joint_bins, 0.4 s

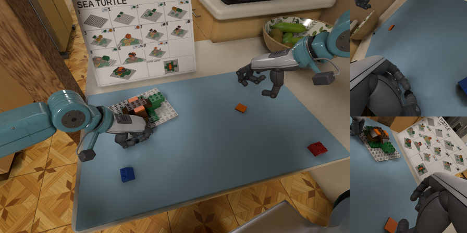R joints 86 102 -72 129 90 -51 4, 430 -379 136, 0 -1 -100, 91 43 0, 26, tips 16 19 106, 16 76 108, 6 44 74. L joints 91 24 -94 99 84 -47 -14, 478 -29 14, 0 0 -100, -7 100 0, 3, tips 18 -33 106, 19 -60 107, 7 -43 71. Torso joints 171. Base. Head -24 52. Camera 199 -31 470, 56 -25 -79, -41 -91 0

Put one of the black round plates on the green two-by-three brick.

128 128 128 128 128 128 128 69 128 128 128 128 128 128 128 128 128 135 130 133 134 133 121 132 0 128 127 128 128 129 128 128 128 126 128 128 128 128 128 128
